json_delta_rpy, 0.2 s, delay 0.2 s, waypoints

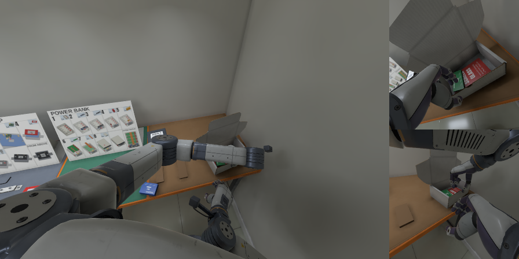R 339 18 101, 34 39 -86, 89 -42 17, 40, tips 15 20 124, 21 74 125, 4 74 125, -12 75 122, -27 77 109. L 512 -37 97, 0 0 -100, -75 -66 0, 36, tips 15 -21 125, 24 -71 125, 6 -73 125, -10 -40 66, -22 -39 59. Base. Camera 126 24 692, 66 22 -72, 31 -95 0

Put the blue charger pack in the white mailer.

{"right": {"position": {"x": -0.8, "y": 1.6, "z": -0.1}, "thumb": {"thumb_x": 0.2, "thumb_y": -0.1, "thumb_z": 0.0}, "index": {"index_x": 0.0, "index_y": 0.1, "index_z": 0.0}, "middle": {"middle_x": 0.0, "middle_y": 0.1, "middle_z": 0.0}, "ring": {"ring_x": 0.0, "ring_y": -0.2, "ring_z": -0.1}, "little": {"little_x": 0.0, "little_y": -0.1, "little_z": 0.0}}, "left": {"position": {"x": -1.9, "y": -0.6, "z": -36.0}, "rotation": {"roll": -0.1, "pitch": 0.1, "yaw": 0.7}, "grip": 0.22, "thumb": {"thumb_x": 0.0, "thumb_y": -8.3, "thumb_z": -0.5}, "index": {"index_x": 0.0, "index_y": 7.0, "index_z": 0.0}, "middle": {"middle_x": 0.0, "middle_y": 8.4, "middle_z": 0.1}, "ring": {"ring_x": -0.1, "ring_y": -0.3, "ring_z": 0.3}, "little": {"little_x": 0.5, "little_y": 0.1, "little_z": -0.2}}, "base": {"forward": -0.1, "left": 0.0, "turn_left": 0.0}}
